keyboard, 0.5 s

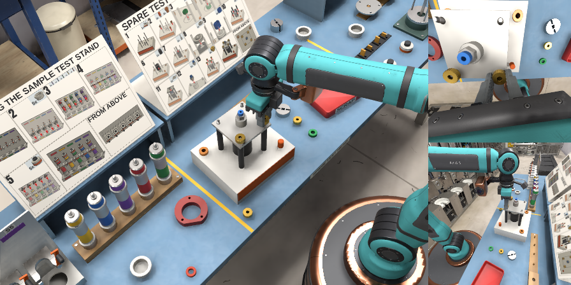R 62 1009 825, 0 100 0, 58 0 82, 24. Camera 1216, -6 80 60, 100 7 0

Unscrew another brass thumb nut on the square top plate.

> e7 z15
